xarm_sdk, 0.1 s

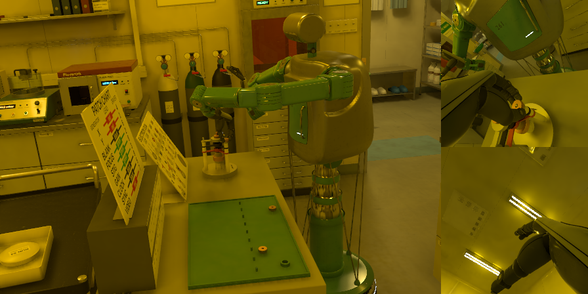R 377 -251 347, 93 0 36, -36 0 93, 96, tips 15 -12 123, 21 106 124, 4 106 125. L 470 57 168, -1 -1 -100, 81 58 -1, 16, tips 16 -32 124, 24 -62 125, 7 -63 125. Base. Camera 850 1747 702, -20 -93 -31, -97 23 -8
right.set_servo_cartesian([376.5, -250.9, 347.5, 68.7, 0.0, 90.0])
right.set_gripper_position(850)
right.move_thumb(15.0, -12.1, 123.1)
right.move_index(21.2, 105.7, 124.2)
right.move_middle(4.0, 106.4, 125.3)
left.set_servo_cartesian([469.7, 56.9, 167.6, -179.4, 0.2, 125.6])
left.set_gripper_position(138)
left.move_thumb(16.2, -31.6, 123.9)
left.move_index(23.9, -61.7, 124.9)
left.move_middle(7.0, -62.8, 125.5)
base.move(0.0, 0.0, 0.0)

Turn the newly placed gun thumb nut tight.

right.set_servo_cartesian([376.6, -251.2, 347.4, 68.7, 0.0, 90.0])
right.move_thumb(15.0, -12.0, 123.1)
right.move_index(21.2, 105.6, 124.3)
right.move_middle(4.0, 106.3, 125.3)
left.set_servo_cartesian([469.9, 54.2, 168.6, -179.9, 0.0, 129.8])
left.set_gripper_position(20)
left.move_thumb(15.2, -33.1, 123.4)
left.move_index(23.9, -61.6, 124.4)
left.move_middle(7.0, -62.3, 124.9)
